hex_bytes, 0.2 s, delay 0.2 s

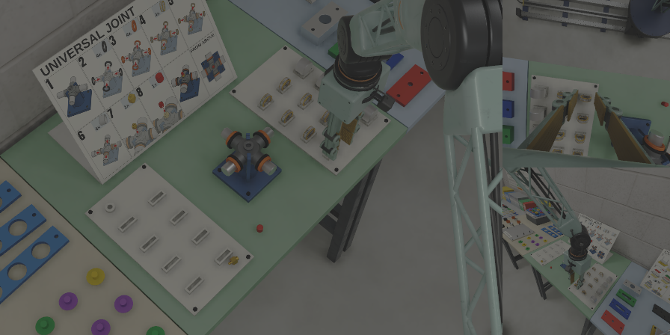R 234 1290 845, 0 100 0, -68 0 -74, 44. Base. Camera 1359, 3 86 51, 100 -3 0

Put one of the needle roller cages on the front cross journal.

8018018AB800800800BF4800800800
